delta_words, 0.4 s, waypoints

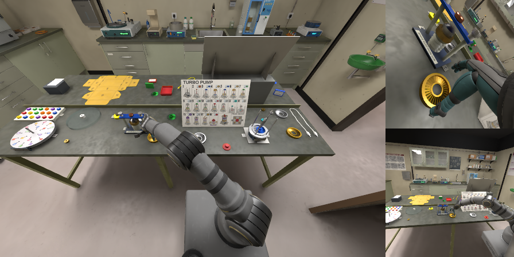R -253 637 500, 0 100 2, -35 -2 94, 81, tips 13 -17 99, 18 96 100, 4 97 102. Base. Head 0 50. Camera 688, 0 77 64, 100 0 0

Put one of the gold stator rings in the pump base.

R down 36 near 2 tipaway 0t500500500i500499500m500500500 B500500500 E503500
